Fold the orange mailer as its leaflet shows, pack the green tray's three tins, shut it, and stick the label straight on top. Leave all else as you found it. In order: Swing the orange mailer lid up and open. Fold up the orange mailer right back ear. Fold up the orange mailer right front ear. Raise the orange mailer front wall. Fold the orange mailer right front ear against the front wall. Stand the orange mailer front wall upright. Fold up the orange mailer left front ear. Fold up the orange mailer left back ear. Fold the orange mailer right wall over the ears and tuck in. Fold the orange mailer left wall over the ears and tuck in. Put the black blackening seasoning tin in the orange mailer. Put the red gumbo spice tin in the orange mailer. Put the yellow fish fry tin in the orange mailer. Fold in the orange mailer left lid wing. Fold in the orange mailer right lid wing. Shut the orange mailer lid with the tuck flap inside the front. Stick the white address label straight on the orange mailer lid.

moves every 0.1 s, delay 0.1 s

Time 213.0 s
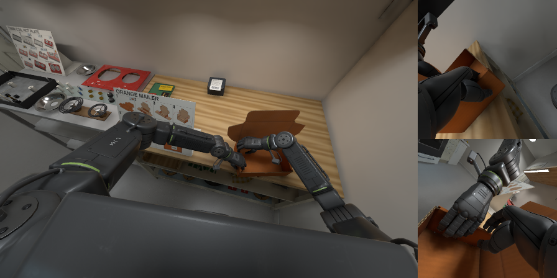C558 R542655327477597508405476518025t513520604i517558605m503559605r490559602l477561592e593611251 L534668311504600499401504516002t515454602i517438605m503440604r490442602l477442592e446588311 E508558

R498509501500493500500
R499512500
R499514499 Lt498471478r500506498l500501500
R499516499
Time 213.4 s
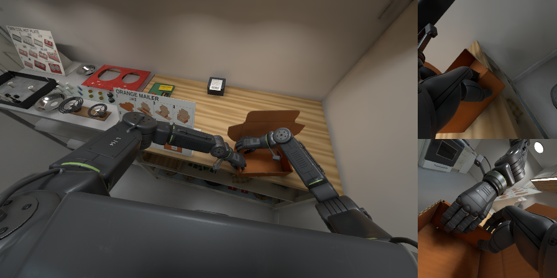C558 R542657328475597507404474512025t513520604i517558605m503559603r490559602l477561592e592611255 L534668311504600499401504516002t514454602i517438605m503440604r490442602l477441592e446588311 E508558

R500517499
R500516499499500498500m500500503
Ri501500501m500500504
hold
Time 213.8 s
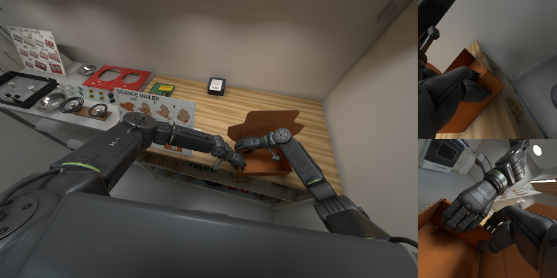C558 R542657329474596508404473511026t513520604i517559605m503559603r490559602l477561592e591612256 L534668312504600499401504516003t514454602i517438605m503440604r489442601l477442592e447588312 E508558

R500514499m500500505
R500506499
R501497499
R506486499m500500505e516490501
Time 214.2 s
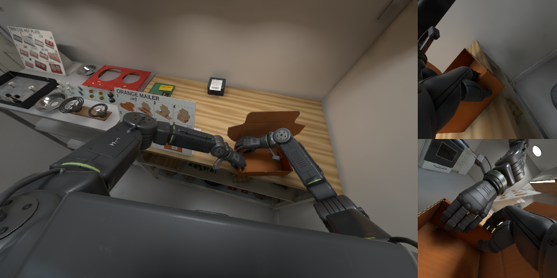C558 R542657329474596508404473511026t513520604i518559606m504559604r490559602l477561592e592611255 L534668312504600499401504516003t514454602i517438605m503440604r489442601l477442592e446588311 E508558

R514477499e523484501
R528471497e532476499 L498500500
R541472492500502499500i499500499m500499498e536473492 L498499500
R548479484499508498500m500499497 L498499502
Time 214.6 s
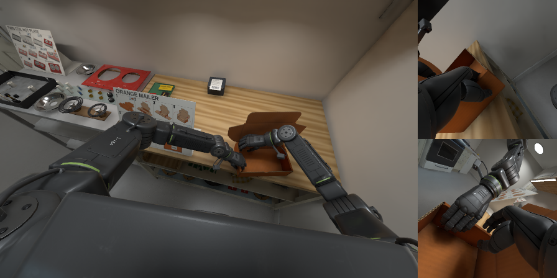C558 R548650328476597507404476512026t513520604i518559606m504559608r490559602l477561592e601605253 L534668311504600499401504516003t514454602i517438605m503440604r489442601l477442592e446587310 E508558

R549485475498515497500 L499499505
R548491467496521496500 L500499510
R546494462496525495500e532475445 L501499513
R546495460495527495500e530469443 L501499515
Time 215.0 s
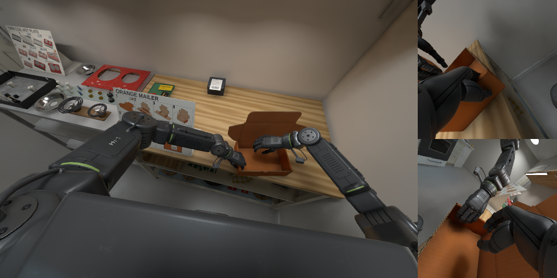C558 R564645320481598508406479529025t513520604i517559605m504558605r490559602l477561592e613597239 L534668313504600499401504517003t514455602i517439605m503440604r489442601l477442592e446587310 E508558

R542496462496526495500 L501499514
R529497473497518496500 L500499512
R514498485 L499500509501500500500
hold
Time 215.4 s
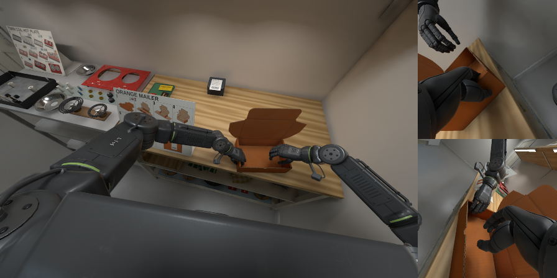C558 R577644310488599508416485553026t513520604i517559605m504558605r490559602l477561592e619588226 L534668318504600499401504517003t514455602i517439605m503440604r489442601l477442592e447588311 E508558

hold
hold
hold
hold
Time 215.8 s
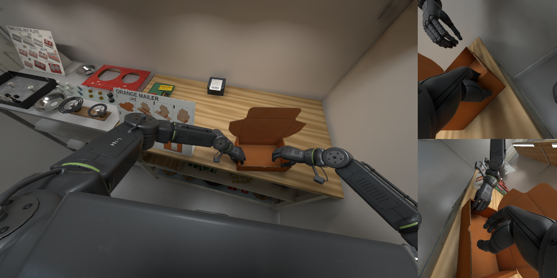C558 R577644309489599508417486554026t513520604i517559605m504558605r490559602l477561592e620587225 L534668319504600499402504517003t514455602i517439605m503440604r489442601l477442592e448588310 E508558

hold
R498499499500502500500 Lt501472480i500526490l500499500
R496498501501510501500 L501499500t499485492i500513497m500505499r501503499
R493497503501520501500 L504499500t499500500i499500500m500499500r500499500l500501500
R491496504502527501500 L506494500t499501500i499499500l500499500
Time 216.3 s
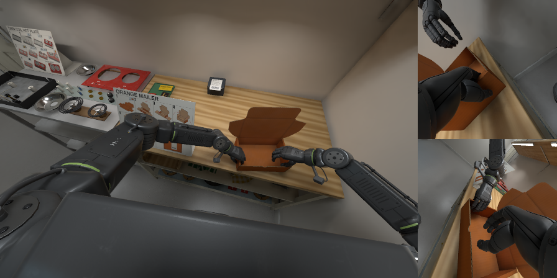C558 R577644309489599509420486558026t513520604i517559605m504558605r490559602l477561592e620587224 L535668319504600499401504517004t515456603i518439605m503440605r490442601l477441592e448588310 E508558

R489495504503530502500 L506488500t499501500i500498500m500498500r500498500l500498500e505491505
R488494505504531502500 L503472500t499501499i500498500m500498500r500498500l500497500
R487494505504532503500 L500457500t500502499i500497500m500497500r500496500l500496500
R487494506504532502500 L495446500t499518501i500491500m500491500r500491500l500492500
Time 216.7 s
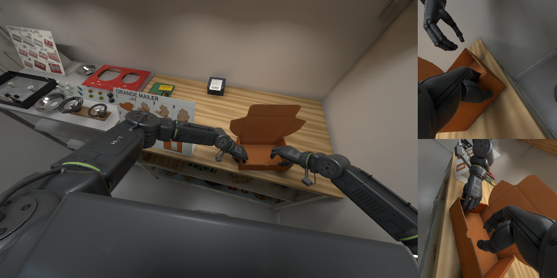C558 R574643311491599514443483581026t513520604i517559605m504558605r490559602l477561592e618589219 L537663320504600500401504517009t514458603i517435605m503437605r489439602l477439592e448583313 E508558

R489494505503531502500 L489443500499498500500t499529502i500486500m500486501r500486500l500487500
R493495503502524501500 L471449501498490500500t499532502i500484500m500483501r500484500l500485499e462463510
L452458503498480499500t499527501i500487500m500482500r500483500l499486496
L436467504497474498500t500523500i500484496m501482497r500483499l500488495
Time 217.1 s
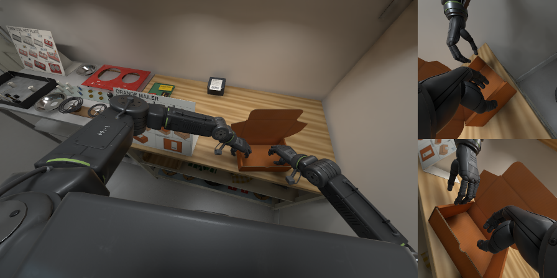C558 R571641313494598520472479594026t513520604i517559605m504558605r490559602l477561592e608601213 L530644320504600500400504508062t513491605i517416606m503417606r489420602l477421590e437572317 E508558

L428472505496470497500t500520498i500483492m501483493r500482495l499487493
L424475505496469497500t500518495i501480488m500484491r500485494l499485490
L422476505496469497500t500516493i501482487m500487491r500483490l499486489
L421477505497469498500t499512493i500491492m500489492r500489492l500491493
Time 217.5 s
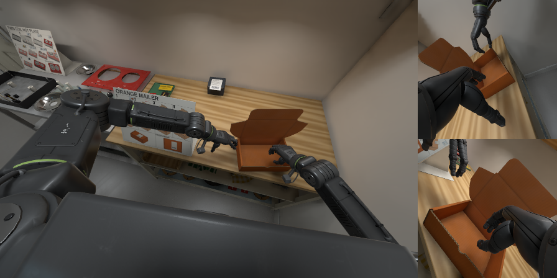C558 R571641313494598520474479594026t513520604i517559605m504558605r490559602l477561592e607602213 L510636322507600498403507479081t513513602i518399598m503399598r489401597l477408583e411569308 E508558

L421477506496469498500t498506496i500497495m500495496r500495496l500496496
L422477506496469498500i500500499m500499500r500501501l500499499
L422478506496469498500t501501498i500501501m500503502r500503503
L421478506497469498500t502501499i500503503m500504503r500504503
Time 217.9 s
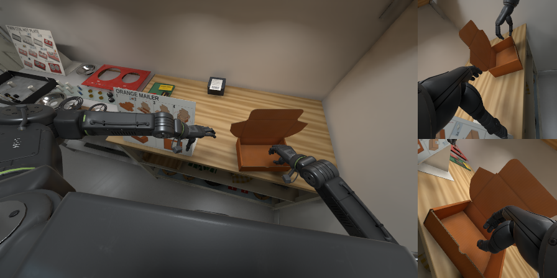C558 R571641313494598520474479594026t513520604i517559605m504558605r490559602l477561592e608602213 L483628325512599497418508443081t511522597i518393592m503393594r489394593l476402577e390564291 E508558

L425479505497470498500i500504503m500504503r500504502
L445484503498478499500i500505503m500504503
L469491501i500504502
Li500502502
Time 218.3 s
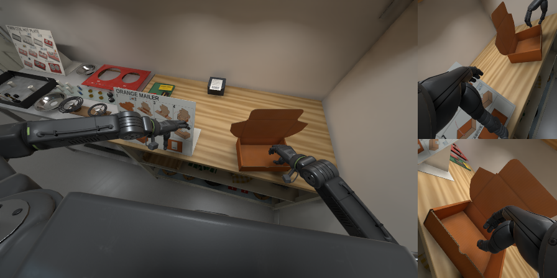C558 R572641313495598520474479594026t513520604i517559605m504558605r490559602l477561592e608602214 L465622327515599498435509424081t513522596i518398596m503397597r489398595l476402578e380559275 E508558

Lm500501501
R501500500
hold
hold
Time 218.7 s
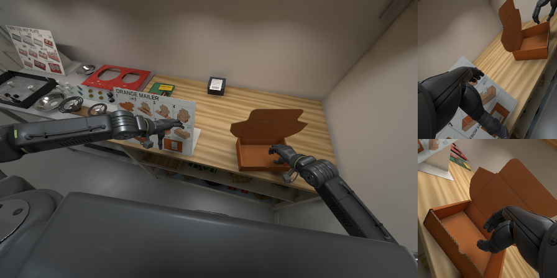C558 R571641313495598520474479594026t513520604i517559605m504558605r490559602l477561592e608602213 L463622327514599498437508423081t513522596i518399597m503399598r489398595l476402578e379558274 E508558

hold
R501500498 L500500498
L500500498
hold
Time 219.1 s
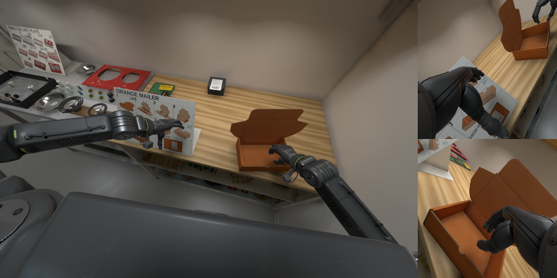C558 R572641313495598520474479594026t513520604i517559605m504558605r490559602l477561592e608602213 L463622327514599498437508423081t513522596i518399597m503399598r489398595l476402578e379558274 E508558

hold
hold
B499501498
B498504493
B497508486
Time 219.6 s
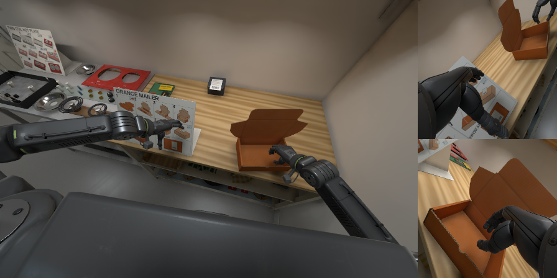C558 R572641313495598520474479594026t513520604i517559605m504558605r490559602l477561592e607602212 L462622326514599498437508423081t513522596i518399597m503399598r489398595l476402578e379558274 E508558

B496512479
B494517471
B492521464
B491525457
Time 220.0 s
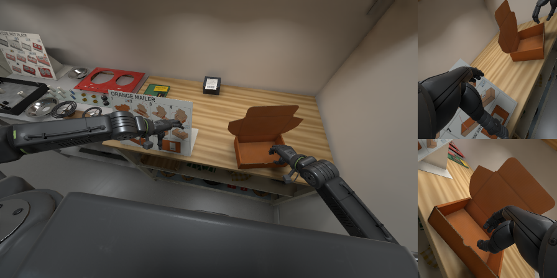C558 R571641313494598520474479594026t513520604i517559605m504558605r490559602l477561592e606602211 L462622326514599498437508423081t513522596i518399597m503399598r489398595l476402578e378558275 E508558

B490528450
R499499499 B489532444
B488535439
B487538434
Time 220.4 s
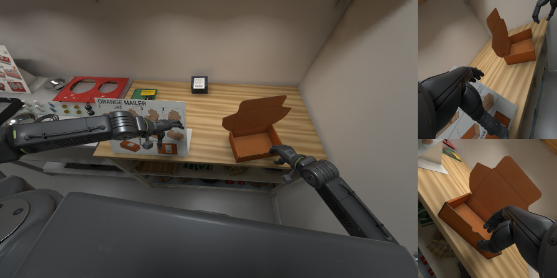C558 R572641313494598520474479594026t513520604i517559605m504558605r490559602l477561592e605602210 L462622326514599498437508423081t513522596i518399597m503399598r489398595l476402578e378558277 E508558

B486541430
B486544426
B485545422
B485546420
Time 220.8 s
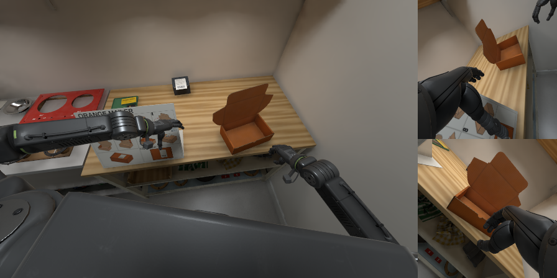C558 R572641313494598520474479594026t513520604i517559605m504558605r490559602l477561592e605602210 L462622327514599498437508423081t513522596i518399597m503399598r489398595l476402578e378558278 E508558

B485548418
B485549417
B484549416
B484548417
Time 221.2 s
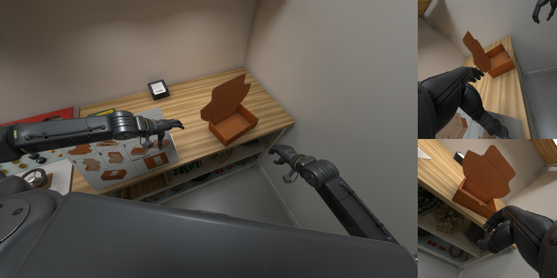C558 R572641313494598520474479594026t513520604i517559605m504558605r490559602l477561592e605602209 L463622327514599498437508423081t513522596i518399597m503399598r489398595l476402578e378558278 E508558

L500499499 B485548417
B485547419
B485546421
B486544424
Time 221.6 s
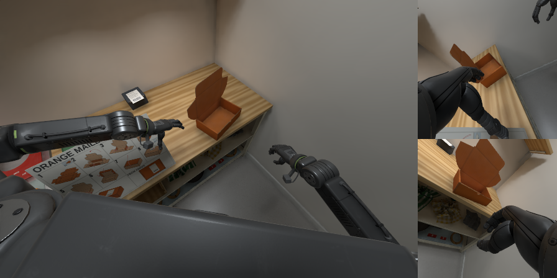C558 R572641313495598520474479594026t513520604i517559605m504558605r490559602l477561592e605602210 L463622327514599498437508423081t513522596i518399597m503399598r489398595l476402578e378558278 E508558

B486542427
B487540432
B487537437
B488534442
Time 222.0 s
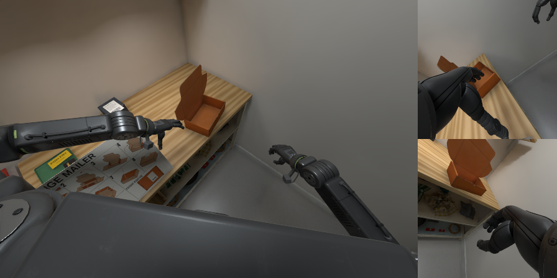C558 R572641313495598520474479594026t513520604i517559605m504558605r490559602l477561592e606602211 L463622327514599498437508423081t513522596i518399597m503399598r489398595l476402578e379558277 E508558

B489530447
B491527453
B492523460
B493519467
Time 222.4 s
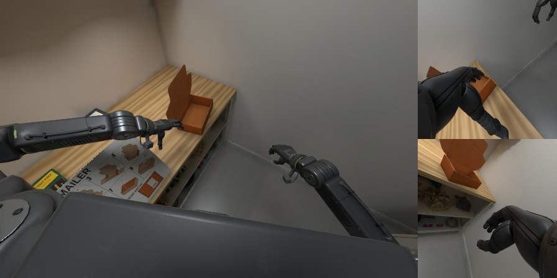C558 R572641313495598520474479594026t513520604i517559605m504558605r490559602l477561592e607602212 L463622327514599498437508423081t513522596i518399597m503399598r489398595l476402578e379558276 E508558

B495514474
B496510482
B497506490
hold
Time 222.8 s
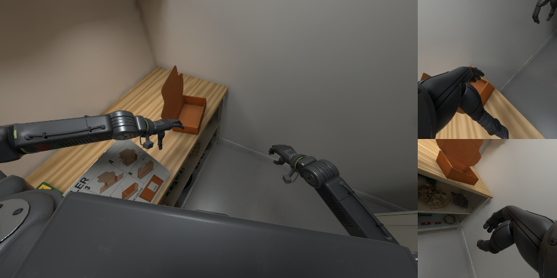C558 R572641313495598520474479594026t513520604i517559605m504558605r490559602l477561592e608602213 L463622326514599498437508423081t513522596i518399597m503399598r489398595l476402578e379558274 E508558

hold
hold
R501501499 L501500499
R500505499e500506500 L500505499e500506500
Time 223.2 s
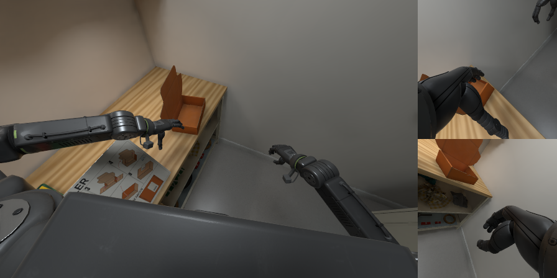C558 R572641313495598520474479594026t513520604i517559605m504558605r490559602l477561592e608602213 L463622326514599498437508423081t513522596i518399597m503399598r489398595l476402578e379558274 E508558

R499513498e500514500 L499513498e500514500
R499523499e499523500 L499523499e500523500
R500531499e498528500 L500531499e501528501
R500532499e499529500 L501532499e501529502
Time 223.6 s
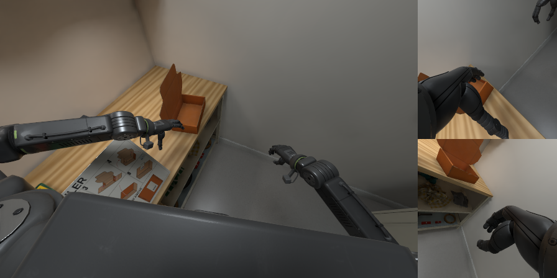C558 R572642313495598520474479594026t513520604i517559605m504558605r490559602l477561592e608603213 L463623326514599498437508423081t513522596i518399597m503399598r489398595l476402578e379560274 E508558

R500531499e500529500 L501530499e501529501
R500529499e500529500 L500529499e500529500
R500528499e500529500 L500528499e500529500
R500525499e501528500 L500526499e500528500
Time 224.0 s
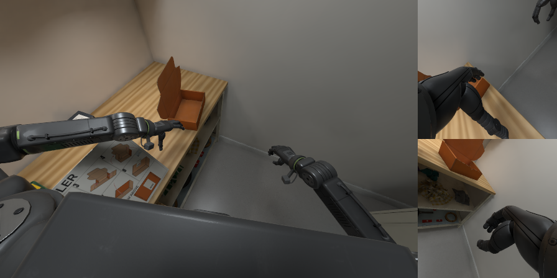C558 R572643313495598520474479594026t513520604i517559605m504558605r490559602l477561592e607604213 L463624326514599498437508423081t513522596i518399597m503399598r489398595l476402578e379560275 E508558

R500519499e502525501 L500519499e499524499
L500511499
hold
hold
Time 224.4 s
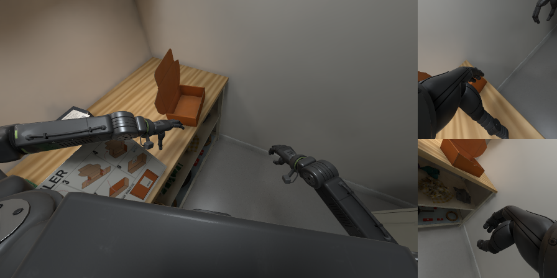C558 R572641313495598520474479594026t513520604i517559605m504558605r490559602l477561592e608602213 L463622326514599498437508423081t513522596i518399597m503399598r489398595l476402578e379558274 E508558

hold
hold
E512498
E537492
E572485
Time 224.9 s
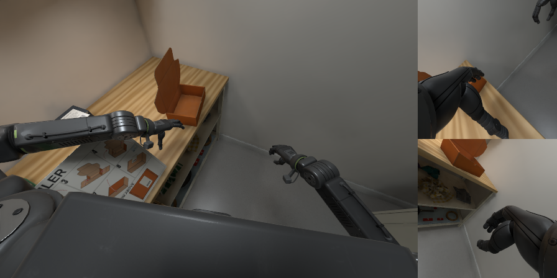C558 R574641311495598520476479595026t513520604i517559605m504558605r490559602l477561592e607602211 L465622327514599498435508424081t513522596i518399597m503399598r489398595l476402578e380558277 E510558

E603478
E623474
E626473
E612476
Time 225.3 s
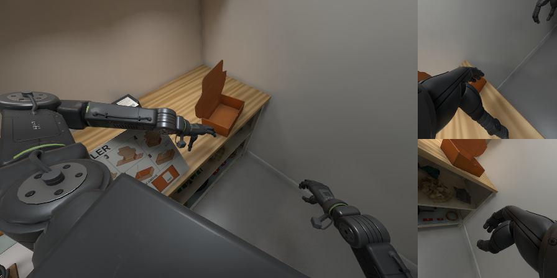C553 R600643272504598520518479596026t513520604i517559605m504558605r490559602l477561592e589604166 L508624332512599492409508459081t513522596i518399597m503399598r489398595l476402578e410560322 E534552

E583482
hold
hold
hold
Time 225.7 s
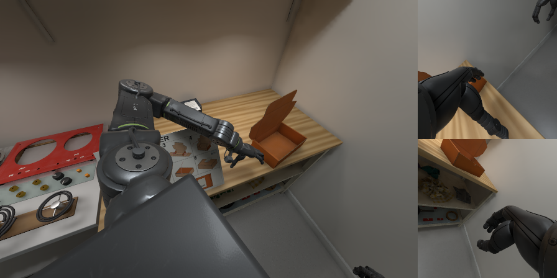C548 R609644235511598518549479584026t513520604i517559605m504558605r490559602l477561592e562605139 L542625323509599488401508492081t513522596i518399597m503399598r489398595l476402578e447561346 E554548

hold
hold
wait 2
L493486523500484501500
L487473547499467502500
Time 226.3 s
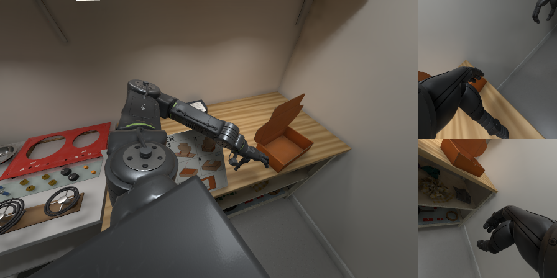C548 R609645234511598518551479584026t513520604i517559605m504558605r490559602l477561592e561605139 L543625322508599488401508493081t513522596i518399597m503399598r489398595l476402578e447561347 E555548

L482463566499454503500
L480459573499449504500
L480457576499448504500
L480459576499448504500
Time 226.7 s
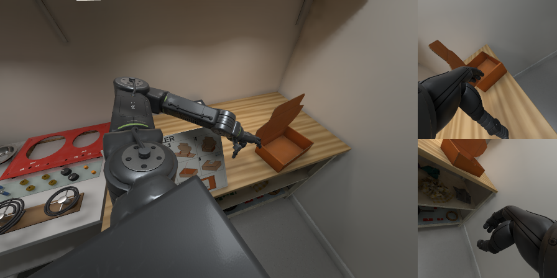C548 R609644234511598518551479584026t513520604i517559605m504558605r490559602l477561592e561605139 L538615342509599491415503448081t513522596i518399597m503399598r489398595l476402578e440556344 E555548

L475468574499450504500
L468481570500454504500
L459501566500461505500
L451517563501466505500
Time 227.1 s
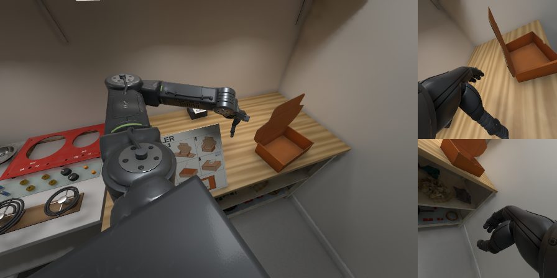C548 R609645234511598518551479584026t513520604i517559605m504558605r490559602l477561592e560605139 L529606369509599494458499409081t513522596i518399597m503399598r489398595l476402578e439555344 E555548

L446529561501470506500
L443534559501471506500
L440536553501472506500
R500500499 L437536545501472505500
